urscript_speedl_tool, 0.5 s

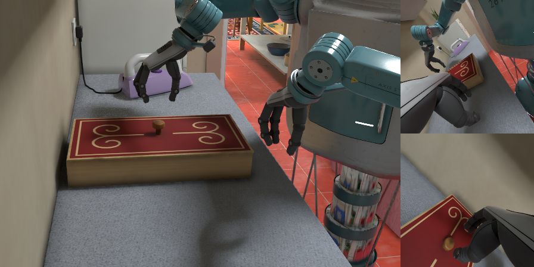R -87 381 1100, -1 100 3, -99 0 -17, 48, tips 15 15 125, 21 78 126, 4 78 125. L 174 382 847, 0 100 0, 50 0 -87, 37, tips 16 -21 124, 21 -72 125, 4 -72 125. Base. Camera 1404, 1 40 92, 100 -4 0

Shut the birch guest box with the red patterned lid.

speedl(in_tool([0.000, 0.000, -0.009, 0.00, 0.00, 0.00]), a=5) # right
rq_move(127) # right
set_thumb([0.000, 0.000, 0.000]) # right
set_index([0.000, 0.000, 0.000]) # right
set_middle([0.000, 0.000, 0.000]) # right
speedl(in_tool([0.000, 0.000, 0.000, 0.00, 0.00, 0.00]), a=5) # left
rq_move(158) # left
set_thumb([0.000, 0.000, 0.000]) # left
set_index([0.000, 0.000, 0.000]) # left
set_middle([0.000, 0.000, 0.000]) # left
set_base([0.000, 0.000, 0.000])
